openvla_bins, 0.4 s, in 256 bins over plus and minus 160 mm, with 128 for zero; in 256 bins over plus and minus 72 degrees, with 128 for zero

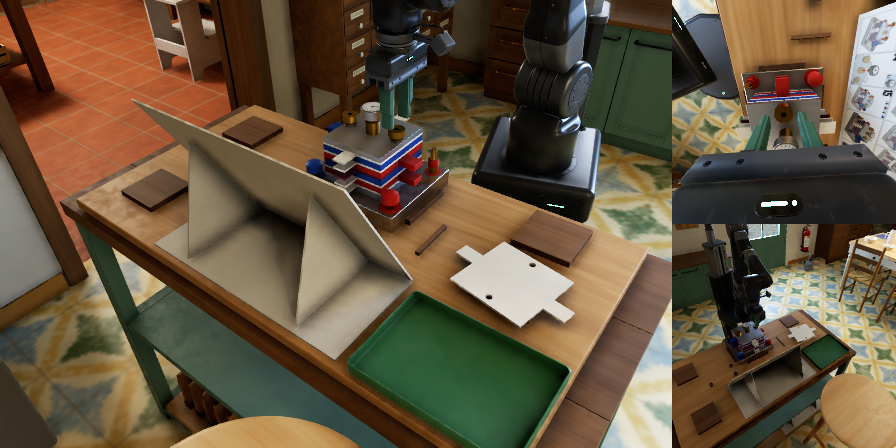R 103 -185 948, 6 78 62, -63 51 -59, 39. Base. Camera 645, -6 -78 -62

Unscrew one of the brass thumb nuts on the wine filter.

127 117 119 133 196 182 90 128 128 128
